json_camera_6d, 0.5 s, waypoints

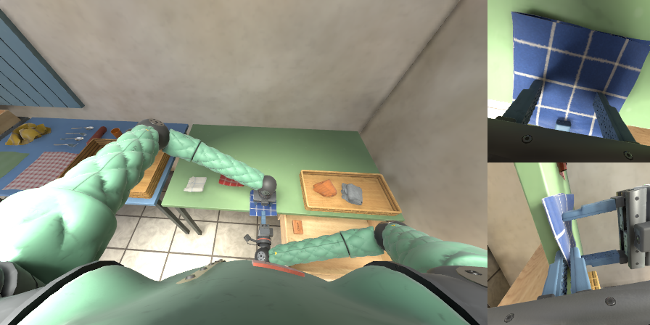R 105 276 873, 6 -76 65, 0 -65 -76, 7. L 106 228 898, 0 61 79, 100 5 -4, 69. Base. Head 0 52. Camera 1666, 0 -61 -79
{"right": {"position": [0.105, 0.276, 0.873], "rotation": [-0.998, -0.043, 0.040, -0.002, -0.650, -0.760], "gripper": 0.007}, "left": {"position": [0.106, 0.228, 0.898], "rotation": [0.067, -0.791, 0.608, 0.998, 0.050, -0.045], "gripper": 0.069}, "base": [0.000, 0.000, 0.000], "head": [0.001, 0.908]}

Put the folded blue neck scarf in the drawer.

{"right": {"position": [0.105, 0.278, 0.875], "rotation": [-0.998, -0.043, 0.040, -0.002, -0.651, -0.759], "gripper": 0.002}, "left": {"position": [0.106, 0.230, 0.899], "rotation": [0.068, -0.789, 0.611, 0.998, 0.053, -0.042], "gripper": 0.069}, "base": [0.000, 0.000, 0.000], "head": [0.003, 0.908]}
